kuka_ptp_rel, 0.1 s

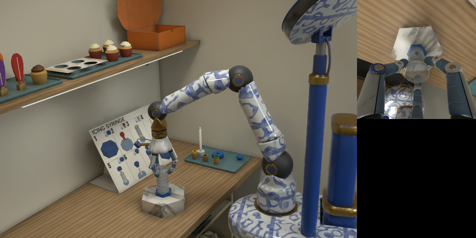R joints 19 20 25 100 -10 62 120, 500 11 157, -1 0 -100, -34 -94 1, 41, tips 0 -29 146, 28 11 146, -21 16 146. Torso joints 525. Camera -40 1457 940, 29 -89 -35, -96 -29 -4

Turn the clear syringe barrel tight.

GRIP(29.3)
SET_thumb({thumb_x 0.0, thumb_y -3.6, thumb_z 1.0})
SET_index({index_x 5.5, index_y 1.4, index_z 1.5})
SET_middle({middle_x -3.8, middle_y 3.9, middle_z 1.5})
